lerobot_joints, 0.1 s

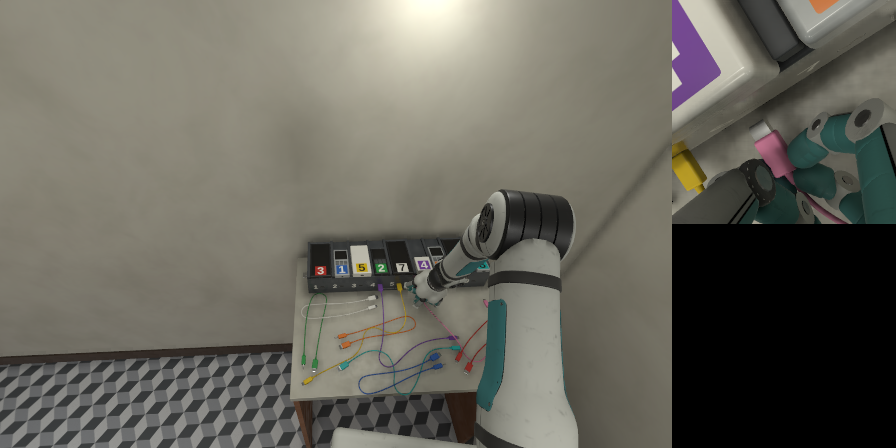R joints 6 53 103 -115 -11 -79, 652 -18 33, 35 13 -93, -92 -16 -36, 21, tips 0 28 100, 15 -3 133, 9 10 131, -9 11 131, -14 -5 133. Torso joints 790. Base. Camera 25 196 922, 72 8 -69, 11 -99 0
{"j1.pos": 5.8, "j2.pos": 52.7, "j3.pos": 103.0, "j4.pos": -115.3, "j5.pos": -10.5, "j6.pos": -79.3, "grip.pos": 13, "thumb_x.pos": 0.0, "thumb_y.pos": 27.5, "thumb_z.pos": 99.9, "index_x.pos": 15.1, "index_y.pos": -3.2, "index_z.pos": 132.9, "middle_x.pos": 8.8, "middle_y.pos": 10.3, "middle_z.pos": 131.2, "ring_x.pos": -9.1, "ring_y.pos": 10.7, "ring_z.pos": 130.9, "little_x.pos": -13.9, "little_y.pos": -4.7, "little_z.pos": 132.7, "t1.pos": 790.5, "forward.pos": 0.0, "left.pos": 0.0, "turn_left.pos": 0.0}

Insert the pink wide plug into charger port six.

{"j1.pos": 6.7, "j2.pos": 53.5, "j3.pos": 101.0, "j4.pos": -121.6, "j5.pos": -13.9, "j6.pos": -72.1, "grip.pos": 4, "thumb_x.pos": 0.0, "thumb_y.pos": 27.8, "thumb_z.pos": 99.3, "index_x.pos": 9.3, "index_y.pos": -1.6, "index_z.pos": 129.2, "middle_x.pos": 5.0, "middle_y.pos": 7.3, "middle_z.pos": 127.8, "ring_x.pos": -6.1, "ring_y.pos": 8.8, "ring_z.pos": 128.7, "little_x.pos": -8.4, "little_y.pos": -2.8, "little_z.pos": 128.8, "t1.pos": 790.5, "forward.pos": 0.0, "left.pos": 0.0, "turn_left.pos": 0.0}
